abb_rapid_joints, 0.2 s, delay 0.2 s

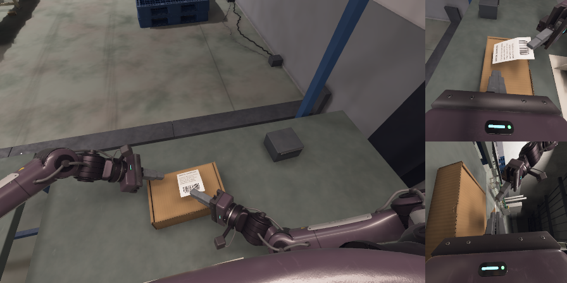R joints 22 50 -97 106 43 5 -47, 389 -20 153, 70 70 -13, 17 1 98, 0. L joints 47 50 -71 90 -47 16 33, 476 82 150, 4 -76 -65, -100 -6 0, 0. Torso joints 841. Base. Head -13 53. Camera 127 -16 764, 58 -14 -80, -22 -97 0
T_ROB_R: MoveAbsJ [22.5,49.6,-96.5,106.2,43.1,4.7,-46.9], vmax, fine, tool0;
T_ROB_R: g_MoveTo 0.2;
T_ROB_L: MoveAbsJ [47.4,50.0,-71.2,90.4,-46.5,16.0,32.9], vmax, fine, tool0;
T_ROB_L: g_MoveTo 0.0;
Set_torso [841.3];
Set_base [0.0,0.0,0.0];
Set_head [-12.9,53.0];

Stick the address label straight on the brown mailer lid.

T_ROB_R: MoveAbsJ [21.4,47.7,-96.2,102.1,43.6,6.6,-45.9], vmax, fine, tool0;
T_ROB_R: g_MoveTo 0.0;
T_ROB_L: MoveAbsJ [47.4,49.8,-71.2,90.4,-46.5,15.9,33.0], vmax, fine, tool0;
T_ROB_L: g_MoveTo 0.3;
Set_base [0.2,-0.1,0.0];
